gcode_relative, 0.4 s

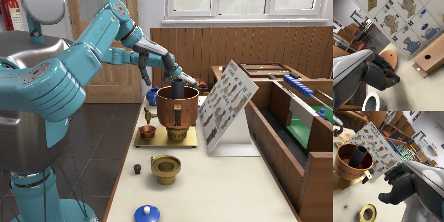R 540 -110 307, 8 4 -100, 94 34 8, 37, tips 15 21 124, 24 73 125, 7 73 125. L 672 426 54, 6 0 -100, -100 0 -6, 14, tips 15 -33 124, 23 -62 125, 6 -62 124. Base. Camera 592 -862 529, -3 92 -40, 100 3 -1

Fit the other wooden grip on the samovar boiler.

T1 G91 G1 X0.0 Y0.0 Z0.0 A0.0 B0.0 C0.0 S37.5
T2 G91 G1 X0.0 Y-0.2 Z19.7 A0.0 B0.0 C0.0 S0.0
T2 M100 (thumb) -1.0 6.5 2.7
T2 M100 (index) 0.5 -2.7 1.0
T2 M100 (middle) -0.2 -3.0 1.4
